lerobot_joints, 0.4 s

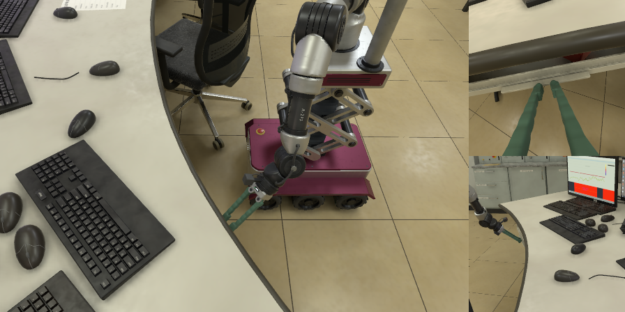R joints -61 75 8 77 -120 34 -39, 440 644 18, 64 39 -66, 52 -85 0, 16. Torso joints 128. Camera 454 1045 845, -4 -62 -78, -100 2 4
{"j1.pos": -61.5, "j2.pos": 74.8, "j3.pos": 7.6, "j4.pos": 77.1, "j5.pos": -120.0, "j6.pos": 34.2, "j7.pos": -39.4, "grip.pos": 17, "t1.pos": 127.9}

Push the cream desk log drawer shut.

{"j1.pos": -61.1, "j2.pos": 76.5, "j3.pos": 6.8, "j4.pos": 72.1, "j5.pos": -117.5, "j6.pos": 31.9, "j7.pos": -43.0, "grip.pos": 17, "t1.pos": 127.9}
